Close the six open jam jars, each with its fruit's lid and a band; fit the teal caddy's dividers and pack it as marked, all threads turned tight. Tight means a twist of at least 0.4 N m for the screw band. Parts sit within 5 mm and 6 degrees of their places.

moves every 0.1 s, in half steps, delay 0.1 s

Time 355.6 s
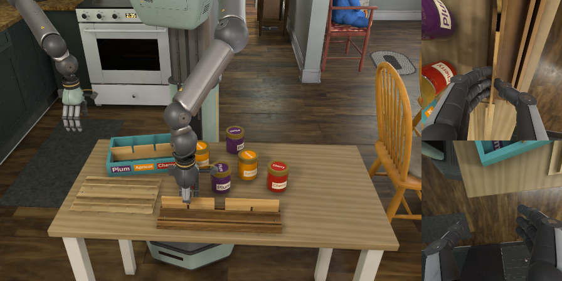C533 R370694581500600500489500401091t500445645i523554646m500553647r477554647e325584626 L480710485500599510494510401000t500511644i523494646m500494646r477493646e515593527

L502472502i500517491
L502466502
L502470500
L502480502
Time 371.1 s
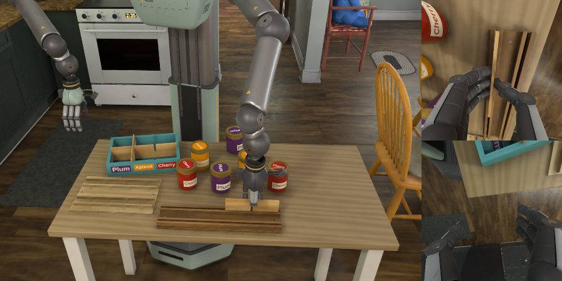C533 R370694581500600500489500401091t500445645i523554646m500553647r477554647e325584626 L532711481501599510494510401000t500510644i523493646m500493646r477493646e545591531

L500490502i500517492
L500482502
L500472502
L502466502
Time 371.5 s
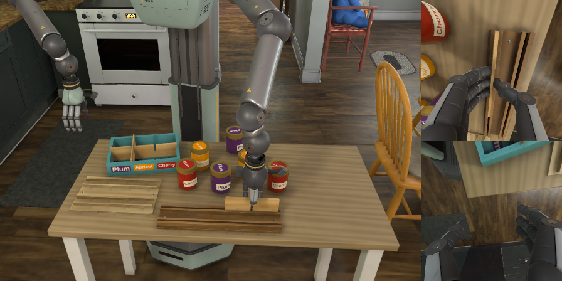C533 R370694581500600500489500401091t500445645i523554646m500553647r477554647e325584626 L531708481501599510494510401000t500510644i523493646m500493646r477492646e546589531

L502470502
L500478504
L500488504
hold
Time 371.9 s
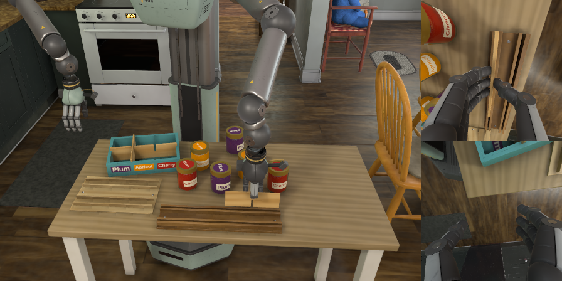C533 R370694581500600500489500401091t500445645i523554646m500553647r477554647e325584626 L532703481501599510494510401000t500510644i523493646m500493646r477492646e549586531

hold
L498482504
L496460506500502500500
L485434515500506500500
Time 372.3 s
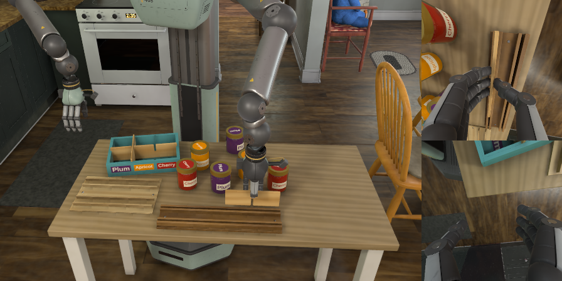C533 R370694581500600500489500401091t500445645i523554646m500553647r477554647e325584626 L531701481501599510493510401000t500510644i523493646m500493646r477492646e549585531

L472420531500512500500
L451428547498522500500
L436452563498530500500e514466503
L424472572500534500500e496476496
